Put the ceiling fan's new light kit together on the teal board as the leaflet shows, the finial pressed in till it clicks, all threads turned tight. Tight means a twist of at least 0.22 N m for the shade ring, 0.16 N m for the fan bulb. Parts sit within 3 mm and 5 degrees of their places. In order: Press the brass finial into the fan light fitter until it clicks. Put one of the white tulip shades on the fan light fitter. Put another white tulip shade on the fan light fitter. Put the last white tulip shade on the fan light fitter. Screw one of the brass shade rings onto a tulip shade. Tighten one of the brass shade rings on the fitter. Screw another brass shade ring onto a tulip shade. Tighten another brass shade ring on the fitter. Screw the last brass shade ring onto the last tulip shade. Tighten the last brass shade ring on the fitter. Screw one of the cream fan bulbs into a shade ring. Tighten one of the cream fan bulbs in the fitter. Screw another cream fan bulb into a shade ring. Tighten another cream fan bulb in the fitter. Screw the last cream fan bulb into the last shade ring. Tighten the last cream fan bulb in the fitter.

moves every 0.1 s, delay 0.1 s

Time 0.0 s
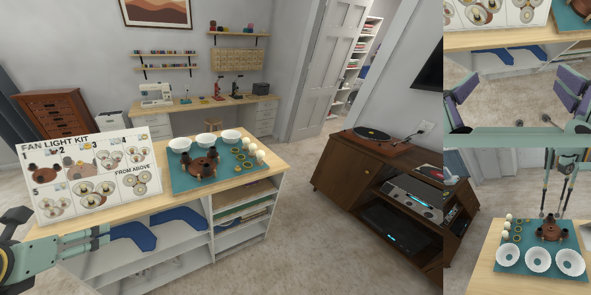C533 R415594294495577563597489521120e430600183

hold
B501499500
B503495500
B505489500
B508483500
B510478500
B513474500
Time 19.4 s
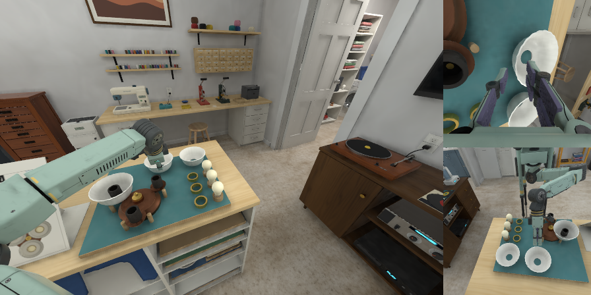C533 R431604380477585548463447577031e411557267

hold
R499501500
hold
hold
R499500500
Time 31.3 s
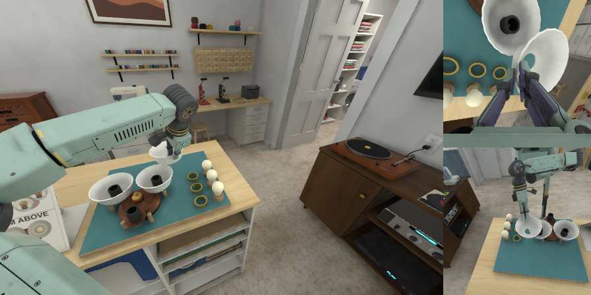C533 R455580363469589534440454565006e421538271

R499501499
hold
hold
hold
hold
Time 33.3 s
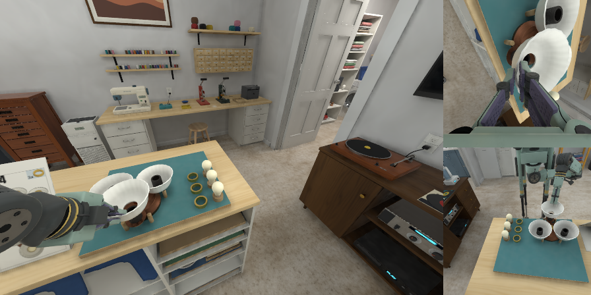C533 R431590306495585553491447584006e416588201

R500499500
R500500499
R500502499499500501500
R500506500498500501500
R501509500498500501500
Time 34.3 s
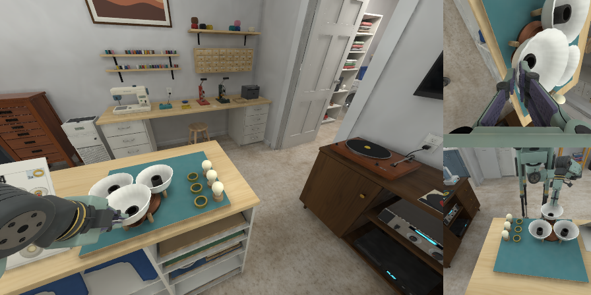C533 R431594306493586550492449586006e415588201

R500515500
R501518500
R500515499
R500511499
R500506500
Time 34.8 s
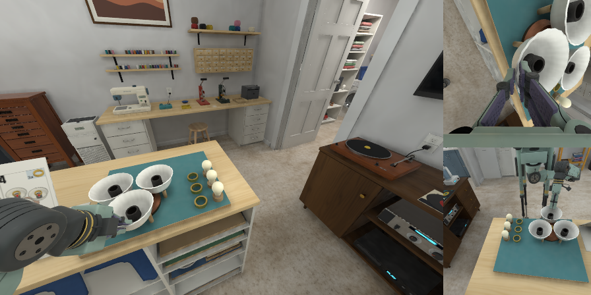C533 R431601306493586550492449586006e417594199

R500503500
hold
hold
R500500500500500500515
hold
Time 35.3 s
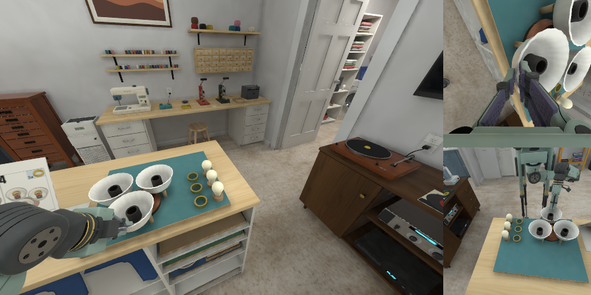C533 R431603306493586550492449586006e417595199

hold
hold
hold
hold
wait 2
R502486493499503501500
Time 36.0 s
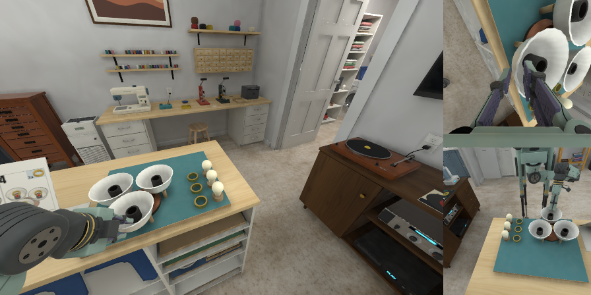C533 R431603306493586550492449586022e417595199

R505474489497508504540e496484503
R514476497494519509540e489476517
R523486511490529514540
R526493520489534515540
R526496522489536515537
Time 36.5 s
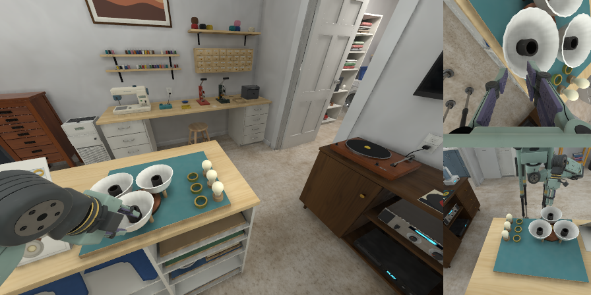C533 R438593307495590543528460587037e413585205

R526497522489537513500e489462542
R527498523489537512500e493461543
R526499523490537511500e495471548
R526500523490538509500e499470545
R525501523490538508500e502473545
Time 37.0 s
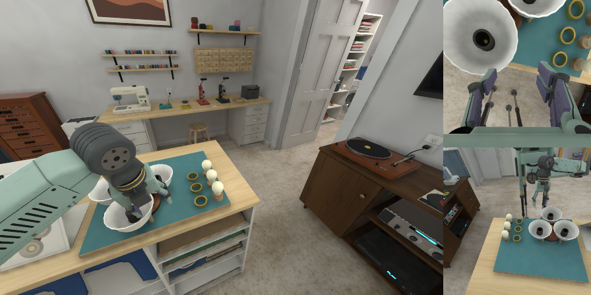C533 R452592319497597526585489551070e407567231

R526500523490538507500
R526501523491539505500
R526503523491539504500e509485546
R525506523491539503500e511486544
R525508523492537501500
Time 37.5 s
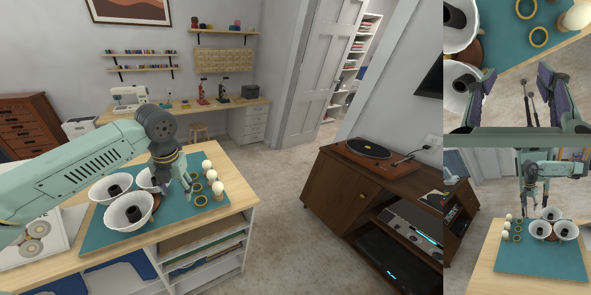C533 R466593332499600508598503482070e410556257

R528518526494529500500
R529528526496517500500
R523538521499508500500
R514543513
R506529505
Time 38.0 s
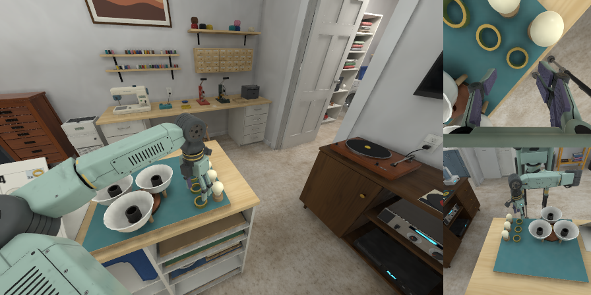C533 R479607344500600499584500446070e416559281

R502510501
hold
R500500500500500500500
hold
R499502500
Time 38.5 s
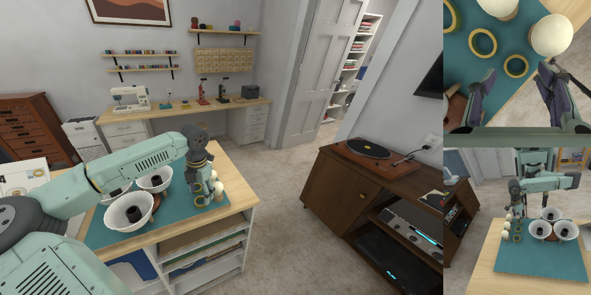C533 R480612345500600500584500446070e416562283

R499508500
R498516501
R498520501
R499519500
R500512500
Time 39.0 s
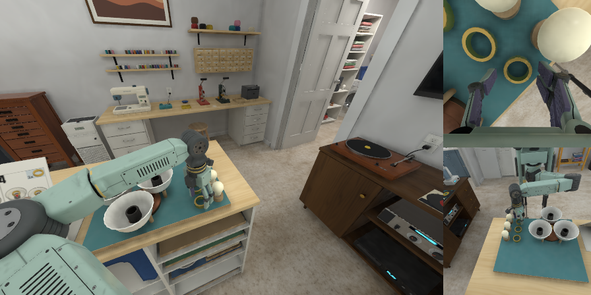C533 R480618345500600500584500446070e415565283

R500504500
hold
R500500500500500500474
R500500500
hold
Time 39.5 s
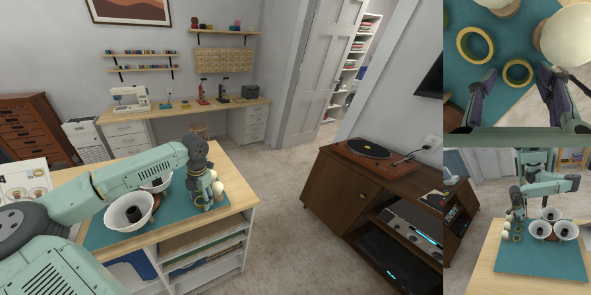C533 R480621345500600500584500446065e415567283

hold
hold
hold
hold
hold
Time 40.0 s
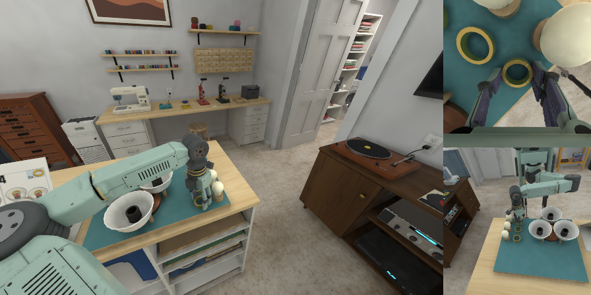C533 R480621345500600500584500446050e415567283

R500500500500500500490
hold
hold
hold
hold
R499479499
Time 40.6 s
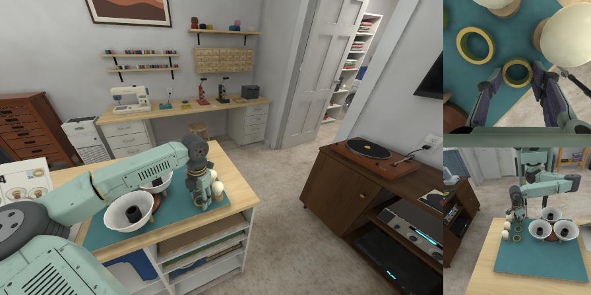C533 R480621345500600500584500447049e415567283

R496457498
R488446495
R479446491500497500500
R474459489500482500500
R472473488499465500500
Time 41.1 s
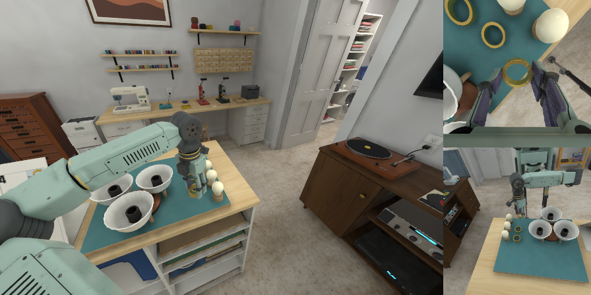C533 R475600343500600500585500448049e415557277

R472484488499453500500e497482470
R473490488499448500500
R472494488500445500500
R471497487500445500500e501484467
R471499487500445500500e497498473
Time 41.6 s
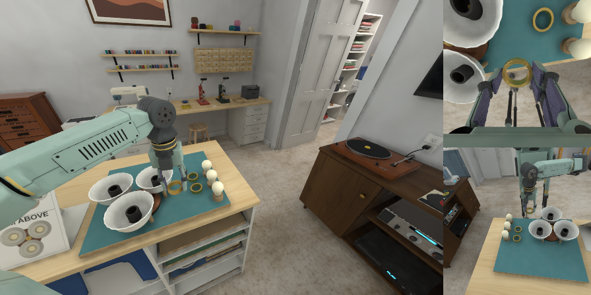C533 R460591336500600500596500529049e414547260

R472500488499447500500e498498475
R472501488499446500500e498500477
R472501487499445501500e500497476
R472502487500446501500e499502478
R472503488500445501500e499502478
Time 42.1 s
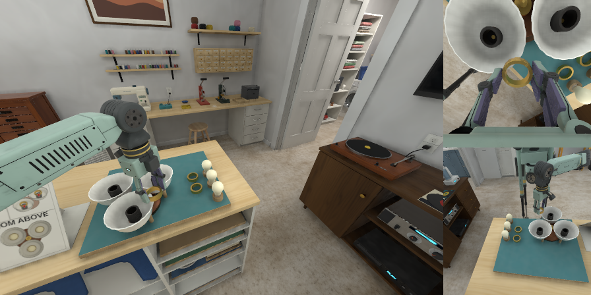C533 R445591329500600500525500597049e413545246

R472505488500445500500e501500479
R473508488499447500500e499504481
R479513490500452500500e499505485
R486516494500460500500
R493511497500477501500
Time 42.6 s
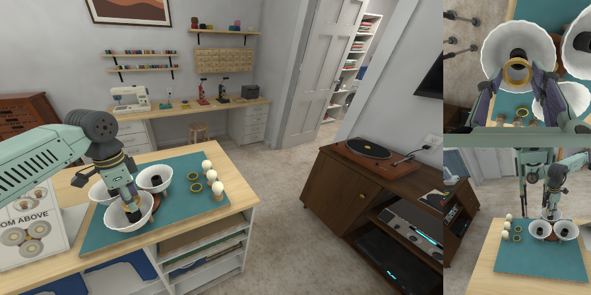C533 R430595323500600500433500574049e412547235

R498503499500492501500
R500500500500499500500
hold
hold
R501501501
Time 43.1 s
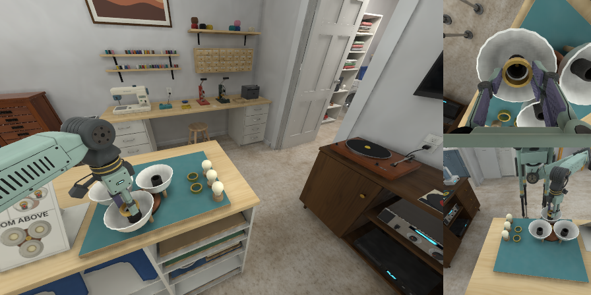C533 R429598322500600500419500559049e413546234

R501504501
R501508501500500499500
R501510500
hold
R500502500
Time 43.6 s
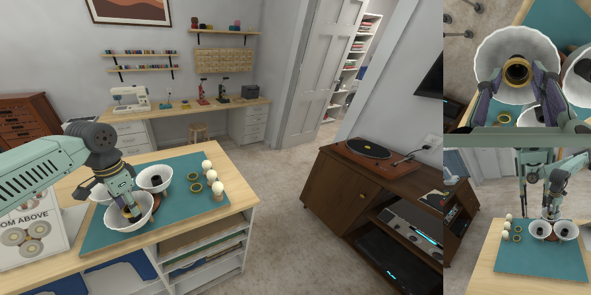C533 R429601323501600500419501559049e412547234

R500500500
hold
R500501500
R500509500
R500516500
R500514500
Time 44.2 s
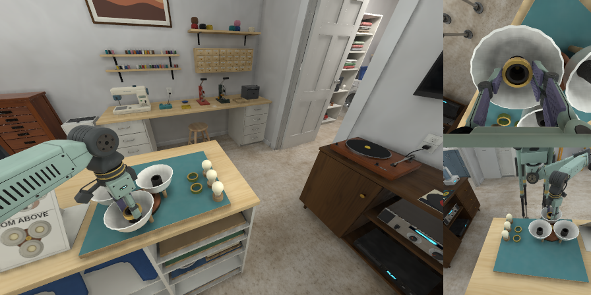C533 R429603323501600500419501559049e412548234

R500509500500503500500
R500504500501522500500
R500502500501543500500
R500502500501553500500e492523503
R500502500501554500500
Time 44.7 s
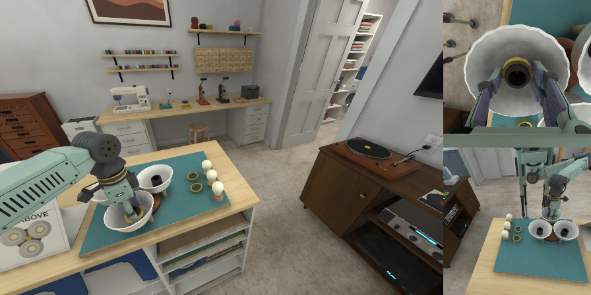C533 R429607323501600500451501587049e410553234

R500502500501555500500
R500502500501555500500
R500502500501555500500e498508500
R500502500502556500500e499505499
R500502500502556499500e500501497
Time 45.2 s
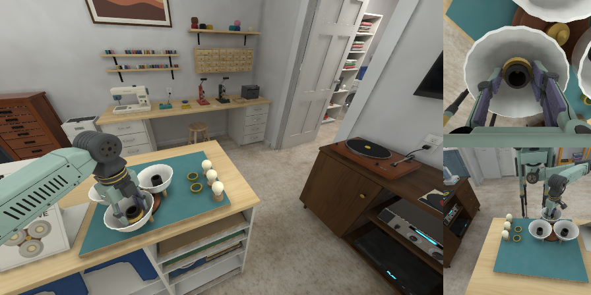C533 R429607322500600499547501588049e407561237

R500502501501556499500e500501498
R500502501501556499500
R500502501501555499500e500502499
R500502501501555499500
R500502501501555499500e500500499
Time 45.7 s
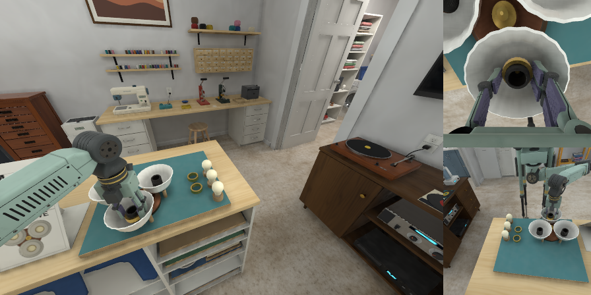C533 R429607322500600500600500506049e407561236

R500502501500556499500e500499499
R501502500500556499500
R501501500500555499500e500501500
R501501500500555499500e500500500
R501501500500556500500e500499499
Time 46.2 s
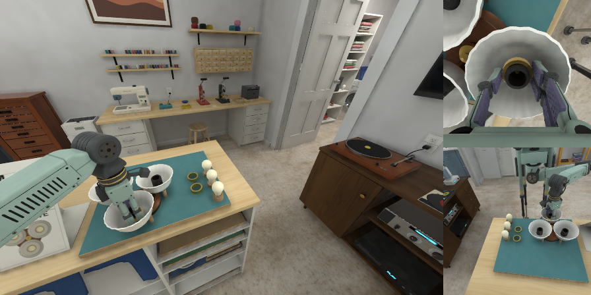C533 R429607322500600500557500418049e407562236

R501501500500555500500e500499500
R501501500500554500500
R501501500500555500500e500500500
R501501500500555500500e500500499
R501501499500554500500e501497499
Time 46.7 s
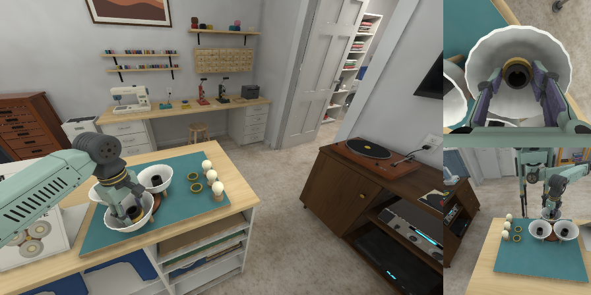C533 R429608323500600500459500409049e407562236

R500501499500554500500e501497499
R500501499500555500500
R500501499500555500500
R500501499500552500500
R500501499500532500500
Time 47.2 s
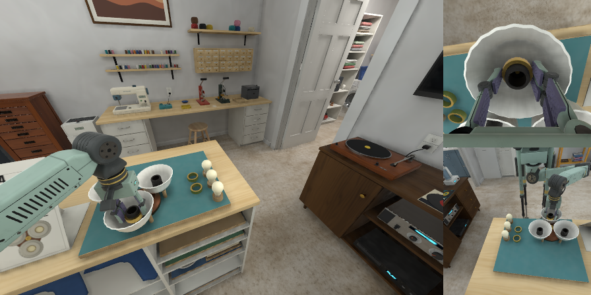C533 R429608323500600500401500485049e406565237

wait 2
R500501500500500500500
hold
R500501499500500500510
R500501499500499500507
hold
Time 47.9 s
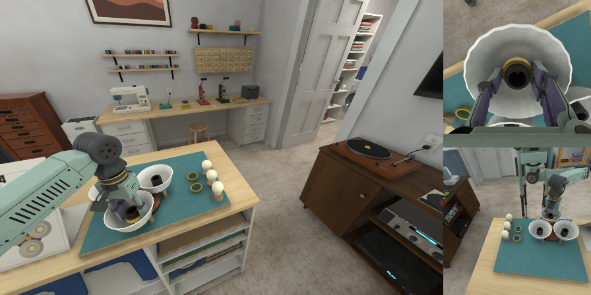C533 R429608323500600500400500505050e406568238

hold
R500499500500496500500
R499499501500477500500
R499500500500456500500e504483496
R500500500500446499500
